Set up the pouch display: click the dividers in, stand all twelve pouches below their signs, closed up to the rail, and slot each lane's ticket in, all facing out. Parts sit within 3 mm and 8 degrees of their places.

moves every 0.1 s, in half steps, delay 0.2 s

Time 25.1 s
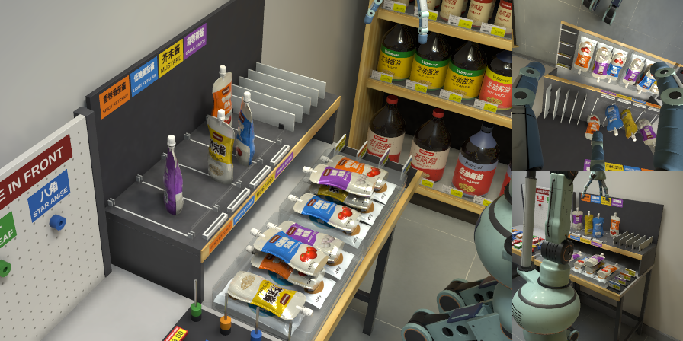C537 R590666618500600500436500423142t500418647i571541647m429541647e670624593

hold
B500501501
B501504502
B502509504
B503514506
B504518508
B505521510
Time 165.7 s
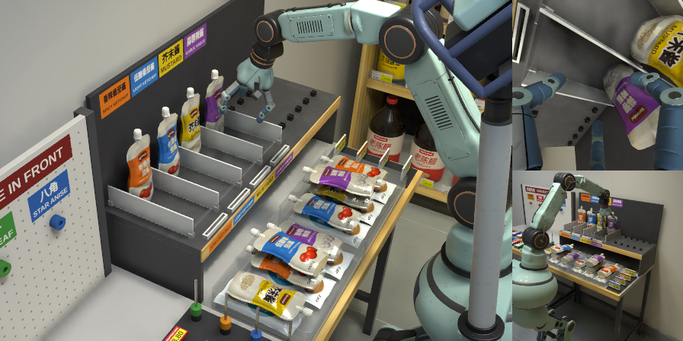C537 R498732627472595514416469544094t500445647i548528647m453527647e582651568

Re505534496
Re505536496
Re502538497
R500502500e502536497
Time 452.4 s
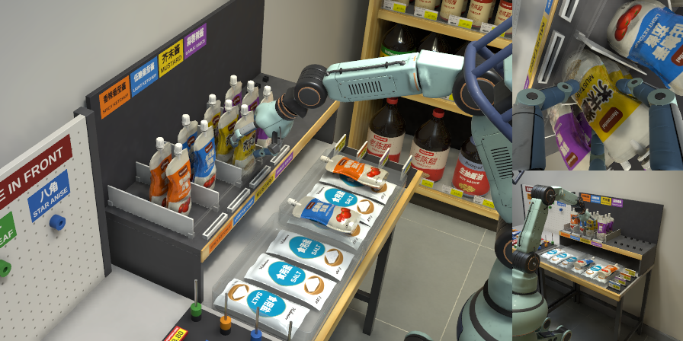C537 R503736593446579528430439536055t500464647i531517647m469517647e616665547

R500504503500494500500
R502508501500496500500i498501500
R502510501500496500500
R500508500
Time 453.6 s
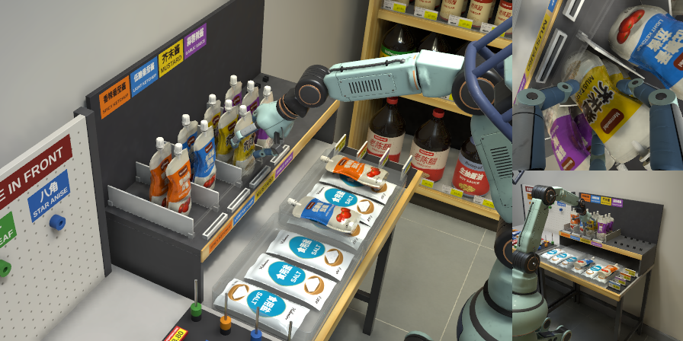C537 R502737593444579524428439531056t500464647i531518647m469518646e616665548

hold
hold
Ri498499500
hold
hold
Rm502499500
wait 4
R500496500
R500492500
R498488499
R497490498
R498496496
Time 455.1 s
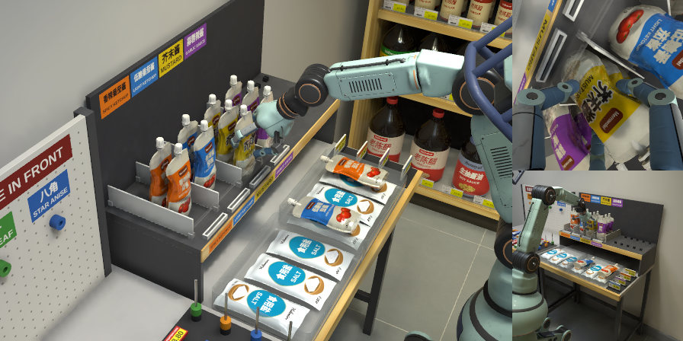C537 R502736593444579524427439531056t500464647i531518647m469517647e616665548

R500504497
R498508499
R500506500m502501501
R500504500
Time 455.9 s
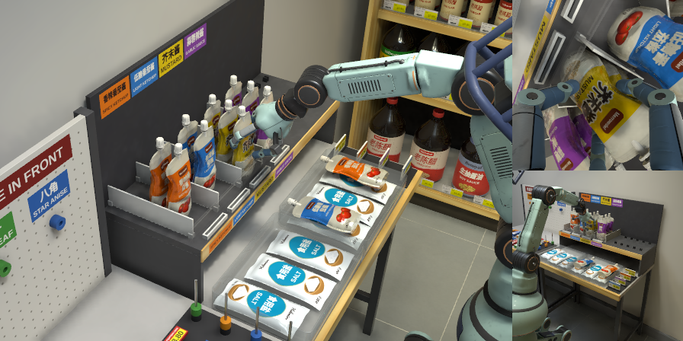C537 R502737593444579524428438531056t500464647i531518647m469519647e615665548

Ri498500499
hold
hold
hold
Rm502499499
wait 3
Ri499500501
hold
Rm501500500
Ri498500500
hold
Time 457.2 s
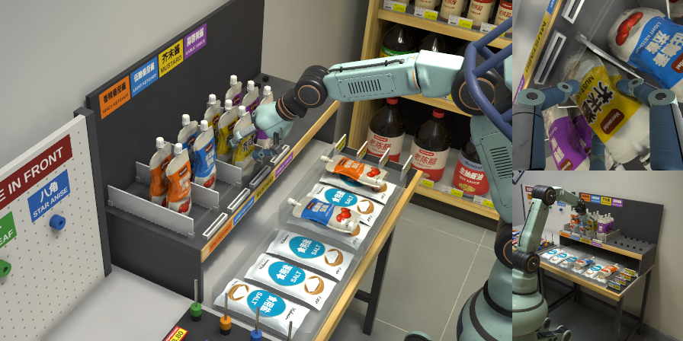C537 R502737593443579524427438531056t500464647i531519647m469518646e615665548

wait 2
Rm502500500
Rt500499500i499500499m501500501
Rt500496500i503502499m497502501
Rt500496500m497502500
R501500498i504502500m497502500
Ri502501500
Rt500496500i504502500m496503500
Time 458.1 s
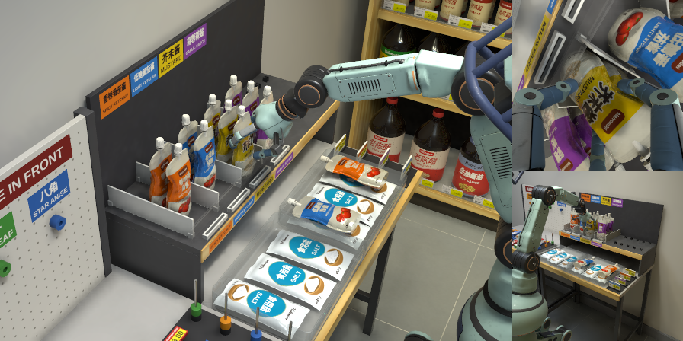C537 R502737593443579524427438531062t500461647i533520646m466519647e615665548

R502502501t500499500i501500500m498502499
R503502500t500495500i504502500m494504499
R503502500t500499500i501500500m497502499
R503502500t500493499i506503500m492505499
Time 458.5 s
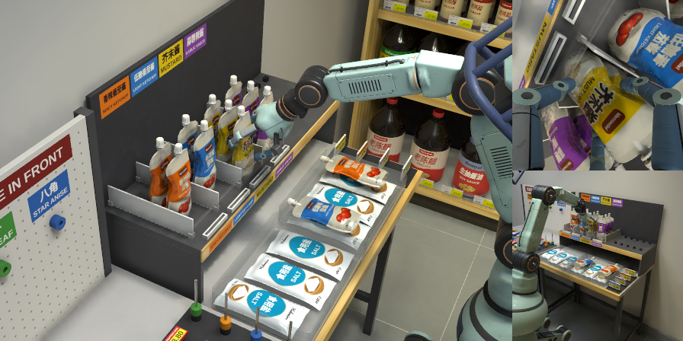C537 R502737592443579524427438531069t500458647i536521646m463522647e615665548

R503502500t500498500i502501500m497502500
R503502500t500493500i506504500m493504500
Rt500498500i502501500m500500501
R502502501t500493500i506504500m497502500
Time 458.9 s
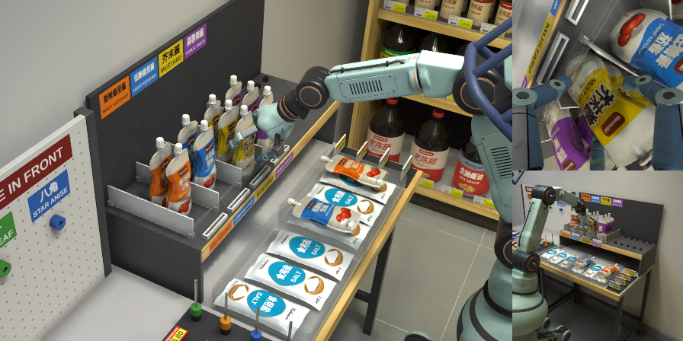C537 R503738592443579524427439531080t500453646i540523646m456525646e616665548

R504502501t500498500i502501500m501499500
Rt500493500i507504500m496502500
R503502500t500499500i502501500m499500500
Rt500494500i505503500m495503500
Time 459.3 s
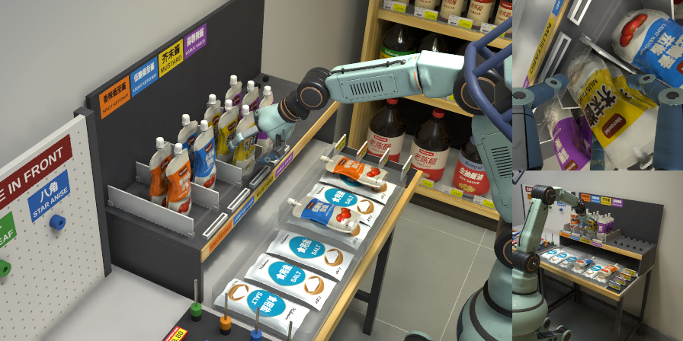C537 R503738592443579524427439531088t500448647i545526646m454527646e616665548

R503502500t500496500
R510502497m497502500
R520502492
R531496488
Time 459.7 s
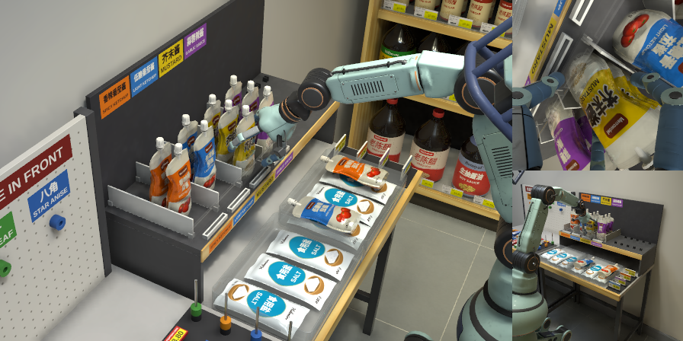C537 R504739592443579524427438531098t500443647i549528647m450529646e617665548

R537492483
R537488483
R536486484
R524488490
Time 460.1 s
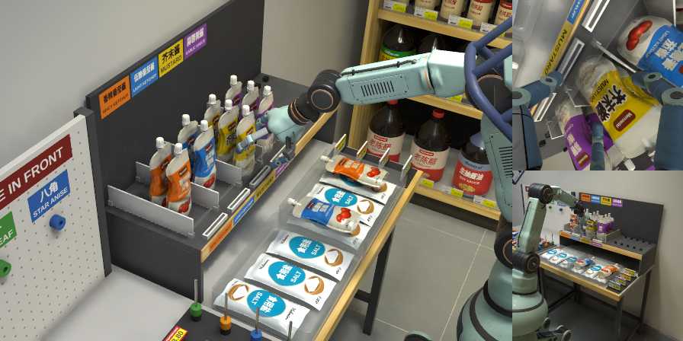C537 R510738590443579524427438531100t500441647i550529647m450529646e622662546

hold
hold
hold
hold
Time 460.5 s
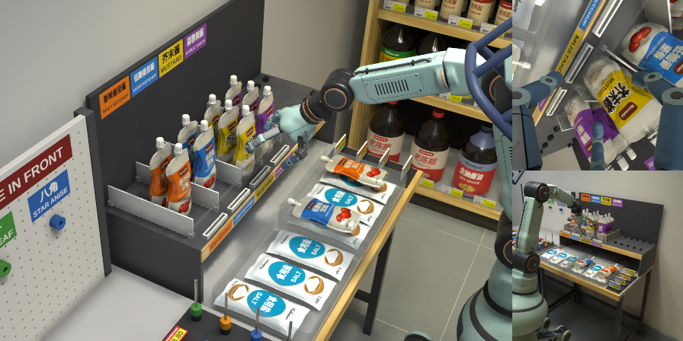C537 R515736588443579524427438531100t500441647i550529647m450529646e627660543

R501500498
hold
R503504500500500497500t500501500
R512512504496502492500
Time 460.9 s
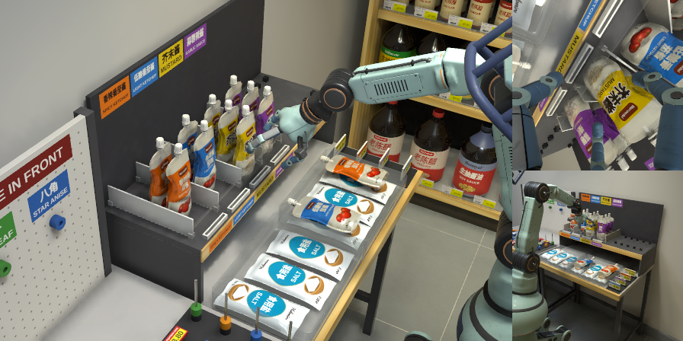C537 R515736588443579524427439531100t500441647i550529647m450529646e627660543

R525524506490502483500
R544542507485502469500
R559558511480504459500
R572568513476506451500
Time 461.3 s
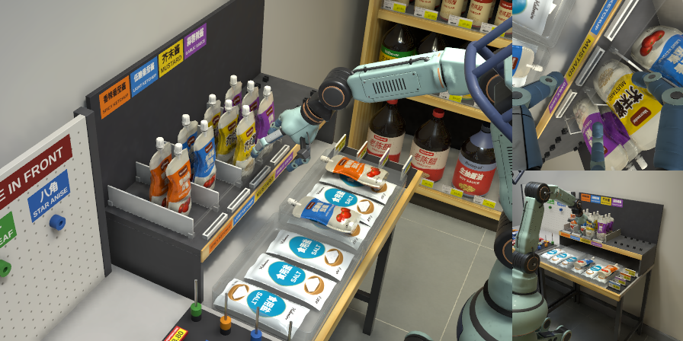C537 R520740588451585520422447534100t500442647i550529647m450529646e626660544

R578574515473506446500
R581580514472504443500
R581580514472504443500
R578576515474506447500
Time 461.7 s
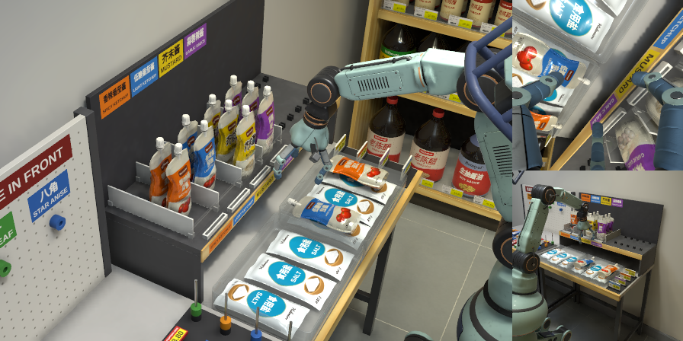C537 R536755591486599505411486543100t500442647i550529646m450529646e619664549

R569570513476506451500
R557558509480504459500
R546546508483502468500
R533530506491502479500
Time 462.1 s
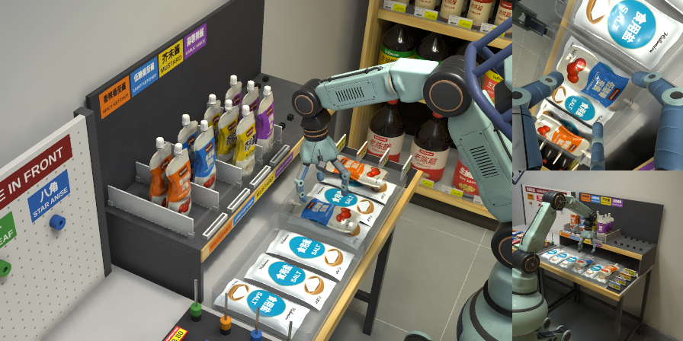C537 R553771593524596487415527545100t500442647i550529646m450529646e606674559

R519520504495502486500
R509510501
R503502500
hold
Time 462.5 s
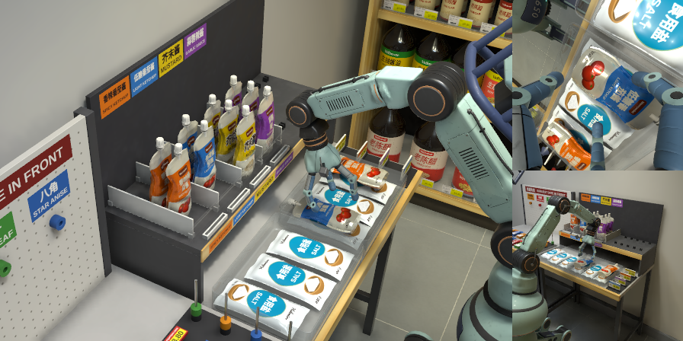C537 R559777594537591480421542544100t500442647i550529646m450529646e600680564

hold
hold
R500516500
R500532500
R500540503498502499500
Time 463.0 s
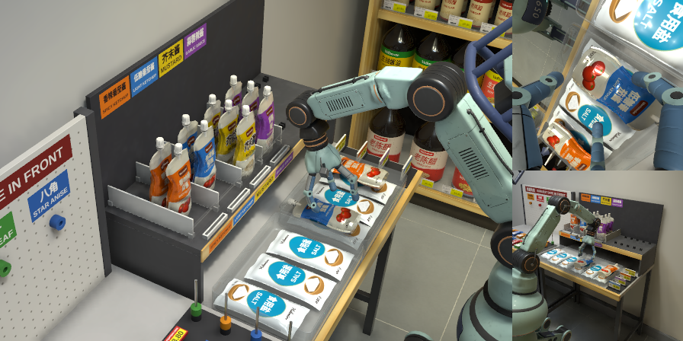C537 R560777594537591480421542544100t500442647i550529646m450529646e600680564

R503536507
R508522516
R514506522
R516500526
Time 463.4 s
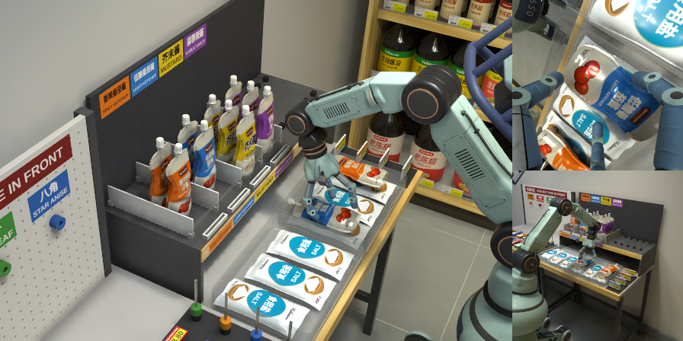C537 R560784595537590479421543544100t500442647i550529646m450529646e598683567

R516498526
R514496525i497500500
R510488517i495499501
R499474502500500500500
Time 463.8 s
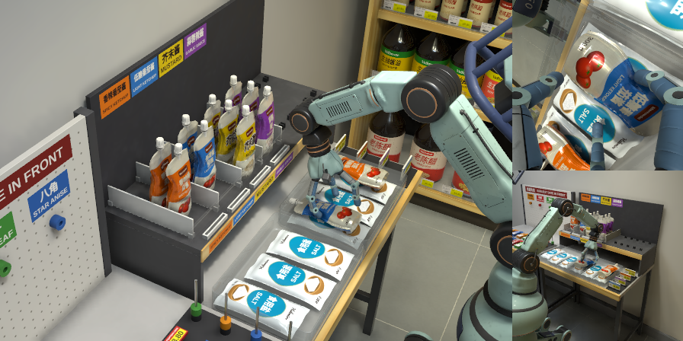C537 R563785600537590479421543544102t500442647i554530646m450529646e599684569

R485464489499500502500t500498500i497499501m499501500
R476470482495500504500
R473484483492500504500t500498500i502500500
R481494489
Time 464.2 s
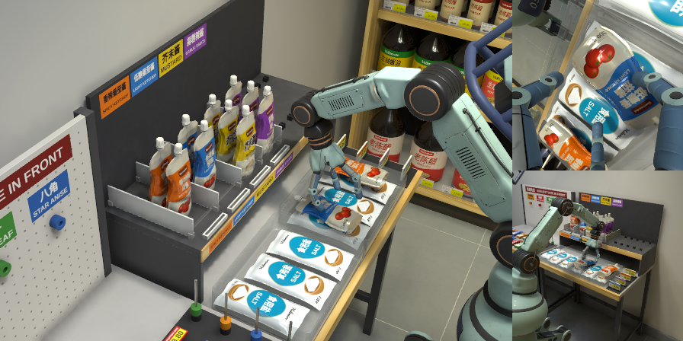C537 R563780601536591478421542544100t500442647i550529647m449529647e600682568

Rm499500500
hold
hold
hold
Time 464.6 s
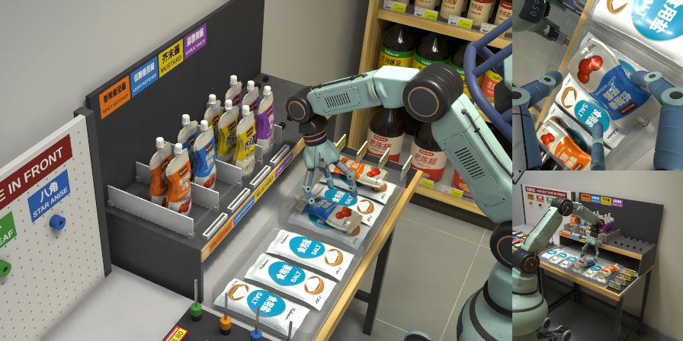C537 R559777598535590475420542543103t500440647i551529647m449530647e599683568

hold
hold
R500500500500502500500
R498502499501508498500
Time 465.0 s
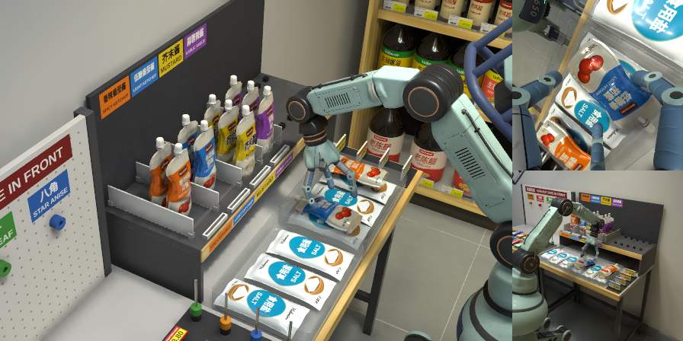C537 R559778598535590475420542543103t500440647i552529647m448530647e599683568

R498504496504516495500
R497504493505524494500
R497506493505528494500
R498516496506522495500
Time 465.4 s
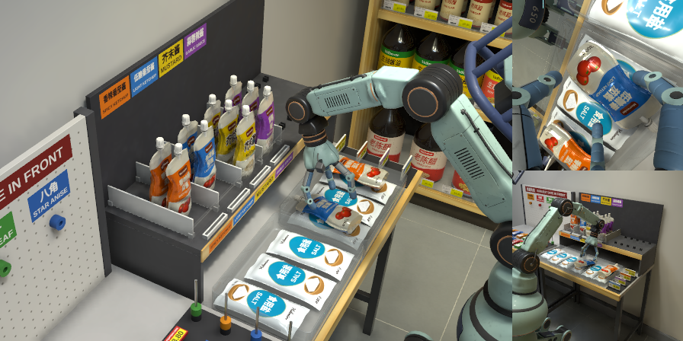C537 R558778598535590474425543550103t500440647i552529647m448530647e599683568

R498526499504512498500
R498532499501506498500
R500534500
R500534500
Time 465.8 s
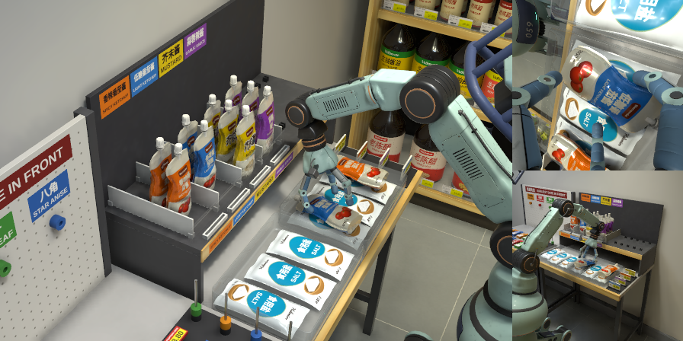C537 R558782597534590472434544561103t500440647i552529647m448530647e598685569

R500526500
R500514500
R500504500
hold
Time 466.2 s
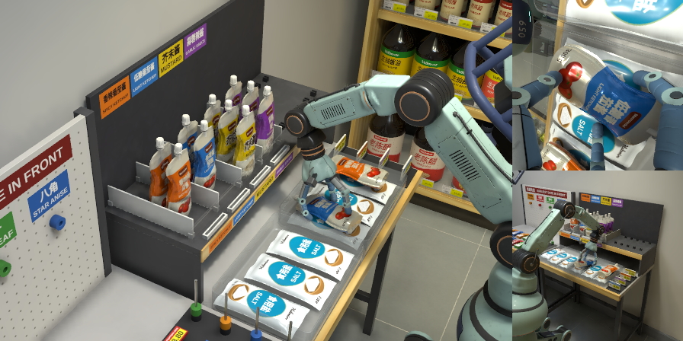C537 R558789597534590472435544561103t500440647i552529647m448530647e596688571

Rt500503500i498499500m503498500
Rt500506500i494497500m507496500
R499500502t500502500i498500500m502499500
Rt500505500i495497500m505497500
Rt500499500i499500500m502499500
R499502502t500503500i494497500m507496500
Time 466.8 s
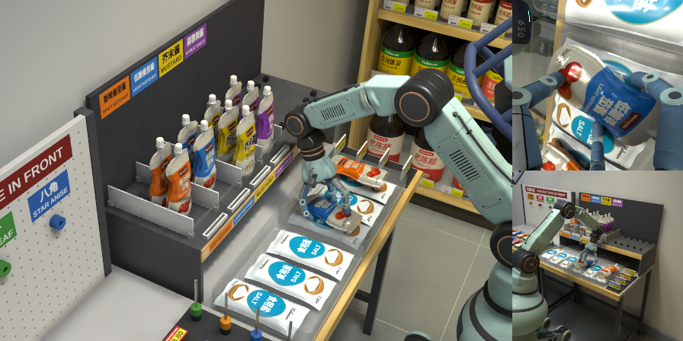C537 R558789597534590472434544561095t500443647i548528647m453527647e596688571

Rt500503500i497499500m502499500
R496502502t500505500
Ri497498500m502499500
R499502502t500505500
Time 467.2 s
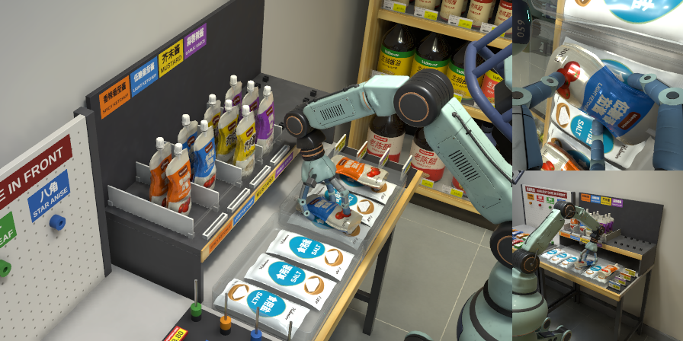C537 R558789597534590472434544561089t500444647i545526647m456525647e596688571

R498502503i496498500m505498500
Rt500505500i496498500
R498502503t500501500i496498500m505498500
R496504502i496498500
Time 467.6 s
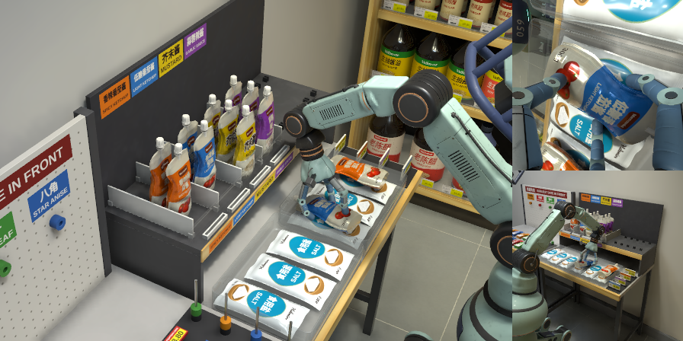C537 R557789598534590472434544561086t500446647i543525647m457524647e595689571

R496504502t500501500i496498500m505498500
R496502502t500501500i495498500m505498500
R498502503m505498500
R498502503t500501500i495498499m505498500
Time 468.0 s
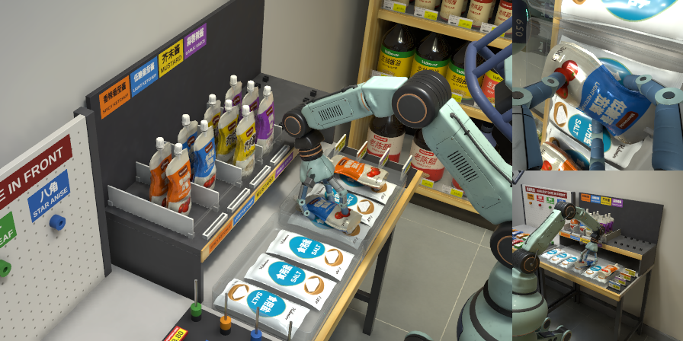C537 R557790598534590472435544561083t500444647i541523647m460522647e595689572

R496502505i489495499m505498500
Rm505498499
R496500502i488495499m511495499
R499496502t500506500i496500499m505499499
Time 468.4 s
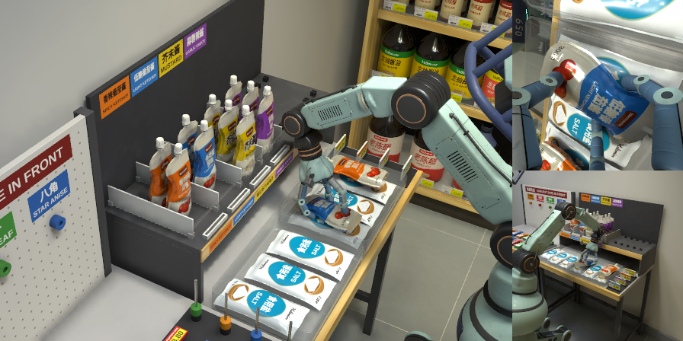C537 R556790598534590472435544561080t500442646i539520647m463520647e595690572

R499490502t500509500i493498498m507498498
R500482500t500510500m506498498
R501476498
R505468496t500505500i492497498m507498499
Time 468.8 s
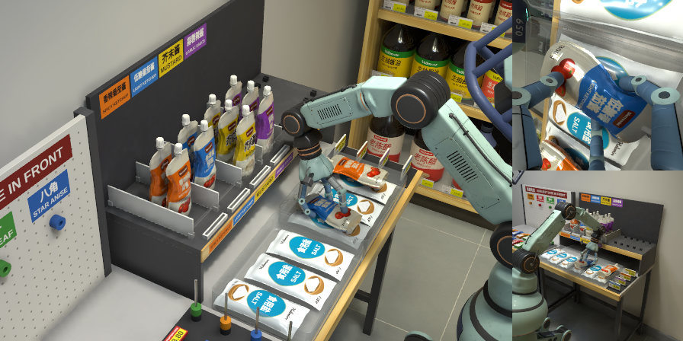C537 R556789599534590472434544561075t500444646i537519647m465518647e595690572

R506464495t500504500i492497499m508498499
R507462493i492497499m508497499
R506472495t500510500i500501500m509497500
Rt500512500m500502500
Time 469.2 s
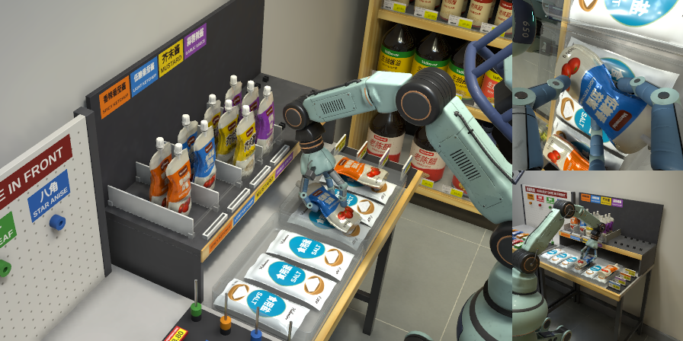C537 R557783598534590472434544561066t500452646i534518646m468517646e597686570

Rt500512500
R500500500t500512500i499501500
Rt500501500i496499500m505498499
Rt500502499i491496498m511494498
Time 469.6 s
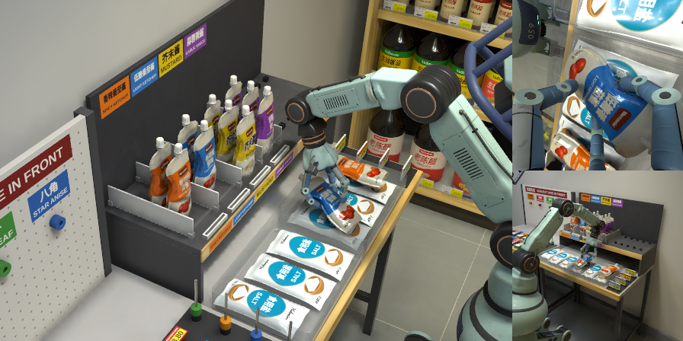C537 R558779597534590472434544561061t500464647i537520647m467518647e598684569

R499498502t500505500i492496500m508496500
R499496502t500504501i489494500m510495500
Rt500504501i495498500m501501500
Rt500502499i494497498m507497498
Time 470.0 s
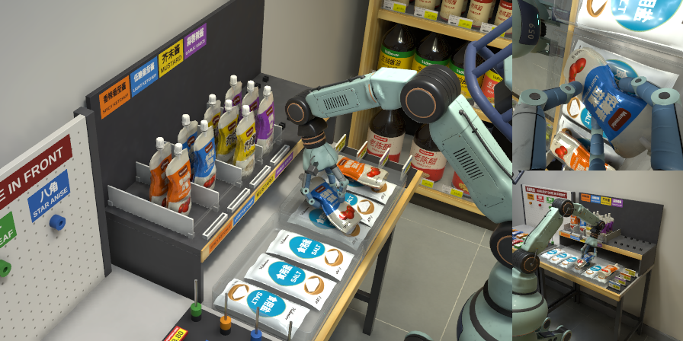C537 R558779597534590472434544561054t500470646i535519647m469516647e598685569

R498498499t500502500i497499499m504499499
Rt500504499i492496498m510496498
Rt500504499i490496498m511496497
hold
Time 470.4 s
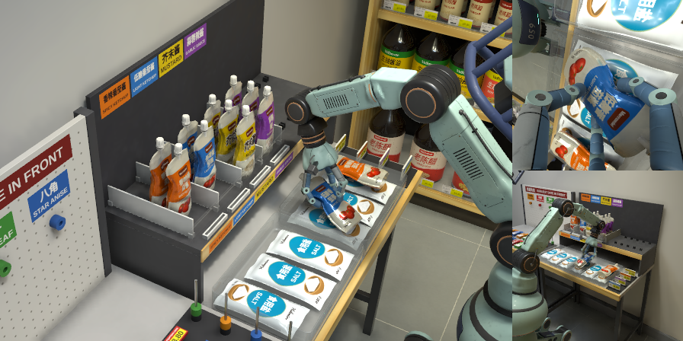C537 R558779597534590472434544561050t500474646i534518647m469516648e598684569

Rt500499500i497500499m503500499
R500492500t500502500i494498498m507498498
R503484500500500503500t500498501i497500499m502501499
R506474495511498513500t500502500i492497498m507497498
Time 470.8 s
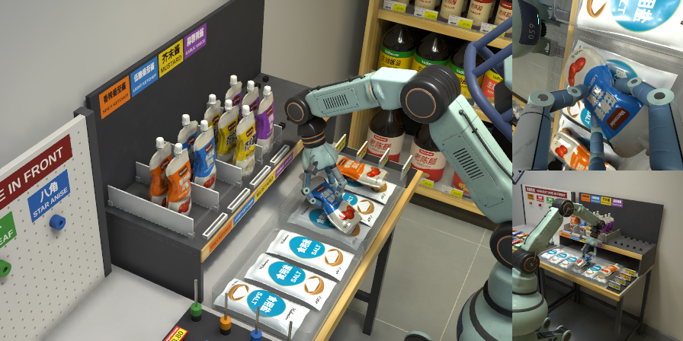C537 R558779597534590472434544561045t500477646i532517647m472515647e598684569

R513464489525498528500t500502499i491496498m509497498
R517458483534500539500
R519458484537500544500i491496498
R518452486540498546500t500497501i498501499m502501499
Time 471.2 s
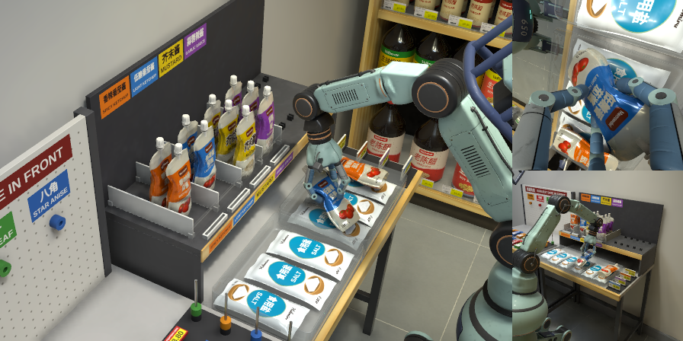C537 R559774596525595480430532564045t500478646i532517647m471515647e605676563

R515446486539498545500t500501500i494498498m506499498
R511438485532496538500t500502500i492497498m508498498
R503434485523494526500
R487430481517494517500
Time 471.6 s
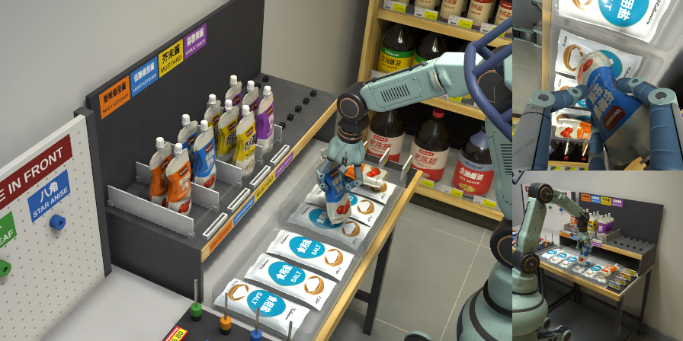C537 R562765594491599508426488566045t500478646i533517647m471514647e629660546

R471430472511492513500t500497502i498501500m502501500
R450430459507492510500t500501500i494499498m507499498
R435436450505492506500t500498501i498501500m503502500
R422438444505490506500t500502499i492498498m508499498
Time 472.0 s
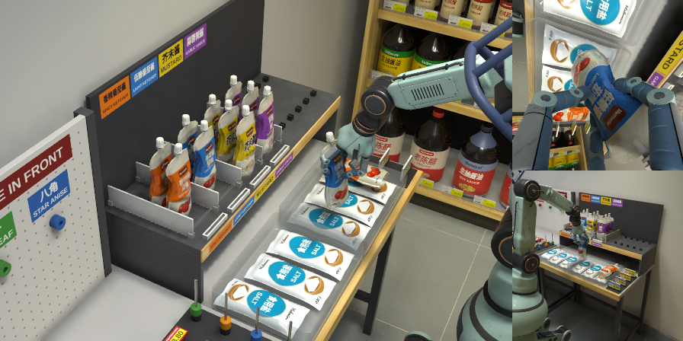C537 R559750589475595521426467559041t500480646i532516647m472513647e642656536

R418442443504490508500t500503499i491498498m509498497
R416442442506492509500t500503499m510498497
R416444442506492509500i491498498
R416446442503492510500
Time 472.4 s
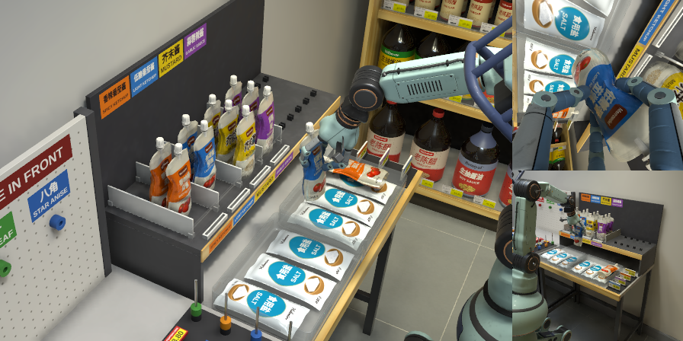C537 R543737578468592523425461553041t500481646i532516647m472512647e642656538

R414444445505490511500
R411448456506490512500t500501500i492498498
R412460471506492512500
R411474493507492515500m508499498
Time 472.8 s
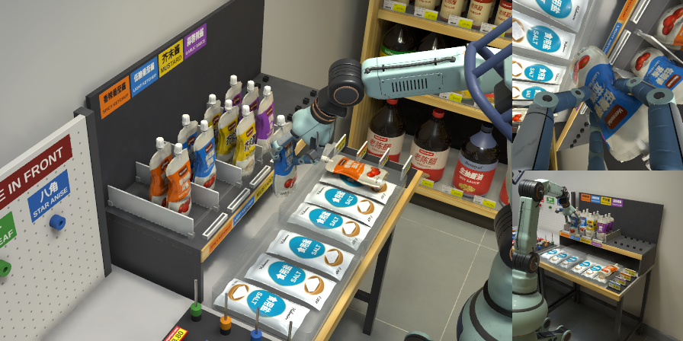C537 R525725565461589524424454547038t500482645i531515647m473512647e634658540

R416488514508492516500
R428498525508494516500
R440502528507496515500
R458502524505498511500
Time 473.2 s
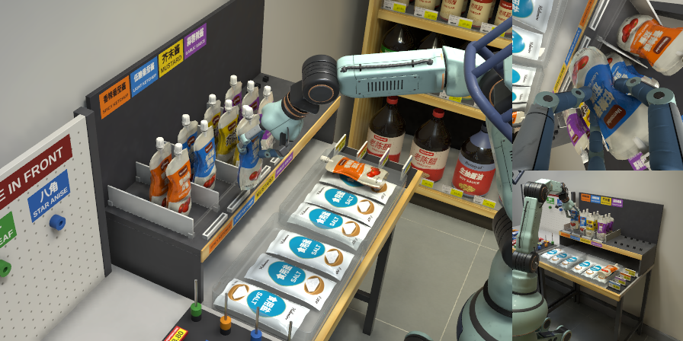C537 R506719563452584526426445540038t500483645i531515647m474511647e622661540

R474502516i493499499m507500499
R487500508502500504500t500499500m506500499
Ri494500499
Rm506501499
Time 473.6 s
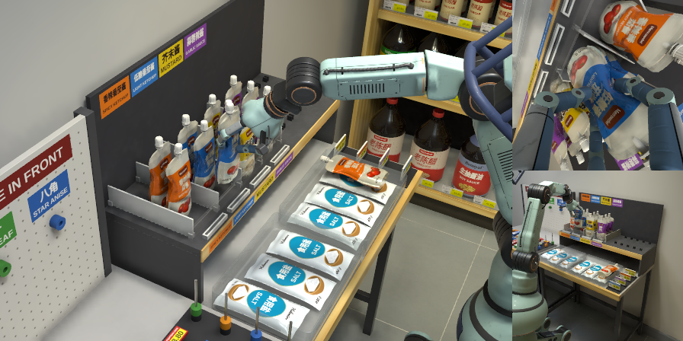C537 R495719568446579528430439537038t500483645i531515647m474511647e615665541

hold
Rt500501500i493499498m507500498
Rm508500498
hold
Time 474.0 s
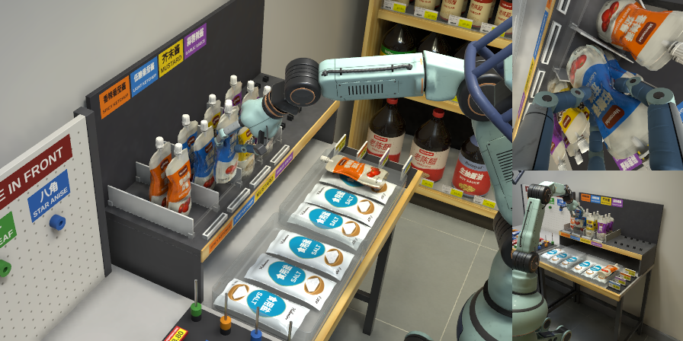C537 R495719568445579529430438537039t500482645i532515647m473512647e615665541

Ri493500499m507500498
Rt500499500i494500499m506501498
hold
Ri495500499m506501499
Rt500501500i493499498m508500498
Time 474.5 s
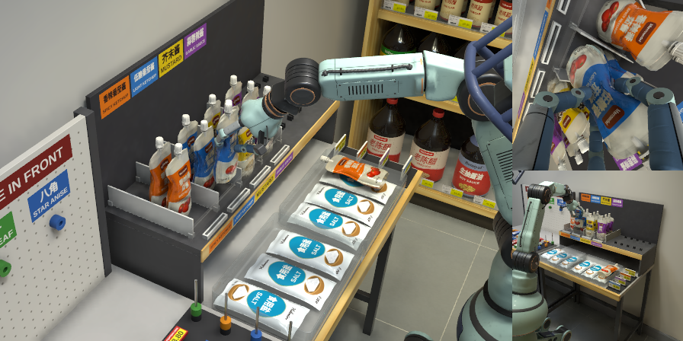C537 R495719568445579529430438537039t500482645i532515647m473511647e615665541

Rt500502500i491498498m509499498
hold
hold
R498504503i493499499m508500498
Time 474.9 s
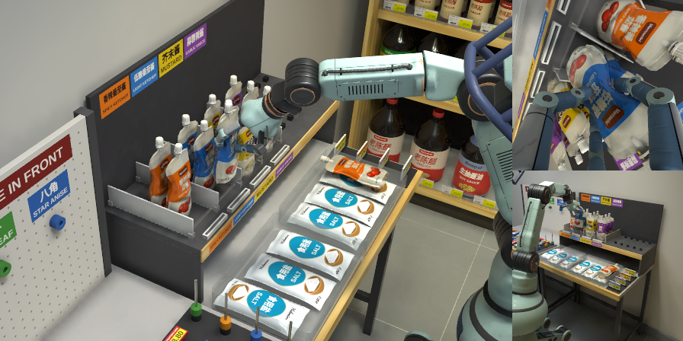C537 R495719568445579529430438537038t500482645i531515647m473511647e615665541

R495512506t500499500i494500499m507500499
R491524509m506501499
R491532509i495501499
R493538507
